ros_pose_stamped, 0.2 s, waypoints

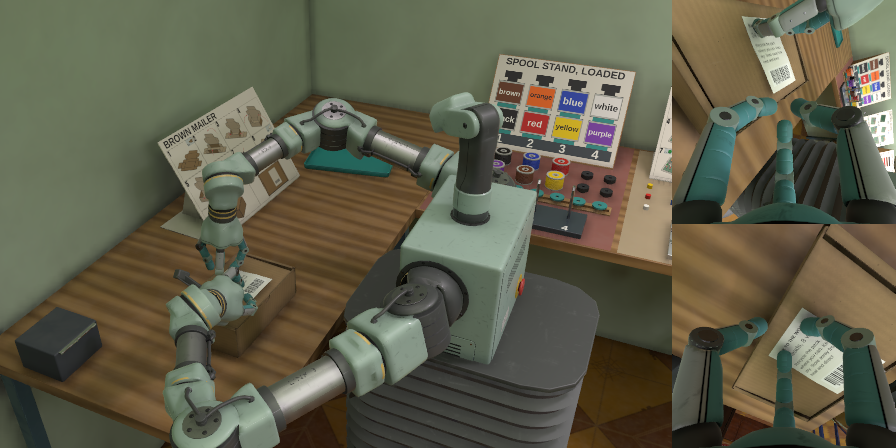R 571 6 894, 14 0 -99, -99 4 -14, 39, tips 0 -28 147, 24 14 146, -23 14 146. L 452 114 942, 19 -85 -49, 15 -47 87, 18, tips 0 17 146, 15 -8 147, -15 -8 146. Base. Camera -210 1036 1817, 36 -76 -54, -91 -43 -1
right_pose: {position: {x: 0.5711, y: 0.0059, z: 0.8941}, orientation: {x: -0.692, y: 0.719, z: -0.049, w: 0.048}}
right_gripper: {position: 0.0393}
right_thumb: {thumb_x: 0.0000, thumb_y: -0.0281, thumb_z: 0.1466}
right_index: {index_x: 0.0238, index_y: 0.0141, index_z: 0.1464}
right_middle: {middle_x: -0.0233, middle_y: 0.0141, middle_z: 0.1464}
left_pose: {position: {x: 0.4524, y: 0.1138, z: 0.9422}, orientation: {x: 0.856, y: 0.115, z: 0.045, w: 0.502}}
left_gripper: {position: 0.0178}
left_thumb: {thumb_x: 0.0000, thumb_y: 0.0166, thumb_z: 0.1463}
left_index: {index_x: 0.0147, index_y: -0.0084, index_z: 0.1468}
left_middle: {middle_x: -0.0153, middle_y: -0.0079, middle_z: 0.1463}
base: {forward: 0.0000, left: 0.0000, turn_left: 0.000}

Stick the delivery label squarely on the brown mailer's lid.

right_pose: {position: {x: 0.5572, y: 0.0080, z: 0.9090}, orientation: {x: -0.663, y: 0.746, z: -0.043, w: 0.042}}
right_gripper: {position: 0.0502}
right_thumb: {thumb_x: 0.0000, thumb_y: -0.0283, thumb_z: 0.1467}
right_index: {index_x: 0.0278, index_y: 0.0197, index_z: 0.1491}
right_middle: {middle_x: -0.0306, middle_y: 0.0207, middle_z: 0.1486}
left_pose: {position: {x: 0.4599, y: 0.1900, z: 0.9622}, orientation: {x: 0.855, y: 0.114, z: 0.034, w: 0.504}}
left_gripper: {position: 0.0181}
left_thumb: {thumb_x: 0.0000, thumb_y: 0.0162, thumb_z: 0.1464}
left_index: {index_x: 0.0148, index_y: -0.0086, index_z: 0.1468}
left_middle: {middle_x: -0.0153, middle_y: -0.0082, middle_z: 0.1468}
